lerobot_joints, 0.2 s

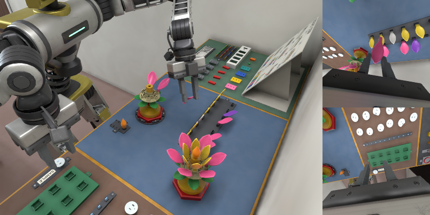R joints 111 84 -89 129 -74 105 59, 300 -330 237, 0 0 -100, -21 -98 0, 38. L joints 104 34 -104 107 -94 59 32, 474 49 171, 30 -29 -91, 69 72 0, 30. Torso joints 394. Base. Camera 607 -522 633, -28 69 -66, 92 39 1
{"right_j1.pos": 110.7, "right_j2.pos": 84.4, "right_j3.pos": -89.0, "right_j4.pos": 128.6, "right_j5.pos": -74.4, "right_j6.pos": 105.5, "right_j7.pos": 58.5, "right_grip.pos": 35, "left_j1.pos": 104.2, "left_j2.pos": 33.9, "left_j3.pos": -104.3, "left_j4.pos": 107.5, "left_j5.pos": -93.8, "left_j6.pos": 59.0, "left_j7.pos": 32.1, "left_grip.pos": 27, "t1.pos": 394.3, "forward.pos": 0.0, "left.pos": 0.0, "turn_left.pos": 0.0}

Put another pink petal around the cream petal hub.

{"right_j1.pos": 110.8, "right_j2.pos": 84.4, "right_j3.pos": -88.9, "right_j4.pos": 128.6, "right_j5.pos": -74.3, "right_j6.pos": 105.6, "right_j7.pos": 58.5, "right_grip.pos": 35, "left_j1.pos": 106.1, "left_j2.pos": 37.7, "left_j3.pos": -102.1, "left_j4.pos": 118.6, "left_j5.pos": -88.2, "left_j6.pos": 58.8, "left_j7.pos": 20.9, "left_grip.pos": 25, "t1.pos": 393.5, "forward.pos": 0.0, "left.pos": 0.0, "turn_left.pos": 0.0}
